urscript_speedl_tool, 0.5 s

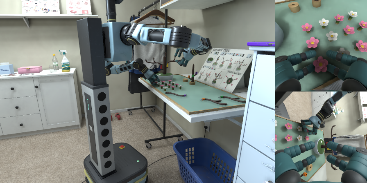R 262 136 1205, -62 42 66, -7 -87 49, 24, tips 19 -20 109, 19 20 109, -19 21 109, -19 -21 109. L 152 329 1300, 70 71 -9, -13 1 -99, 20, tips 19 18 109, 19 -18 109, -19 -19 109, -19 18 109. Base. Camera 1168, -1 29 96, 100 3 0

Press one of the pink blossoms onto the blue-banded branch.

speedl(in_tool([0.000, 0.000, 0.000, 0.00, 0.00, 0.00]), a=5) # right
rq_move(199) # right
set_thumb([0.000, 0.000, 0.000]) # right
set_index([0.000, 0.000, 0.000]) # right
set_middle([0.000, 0.000, 0.000]) # right
set_ring([0.000, 0.000, 0.000]) # right
speedl(in_tool([0.001, 0.000, 0.002, 0.00, 0.00, 0.00]), a=5) # left
rq_move(232) # left
set_thumb([0.000, -0.010, 0.000]) # left
set_index([0.000, 0.011, 0.000]) # left
set_middle([0.000, 0.011, -0.001]) # left
set_ring([0.000, -0.008, -0.002]) # left
set_base([0.000, 0.000, 0.000])
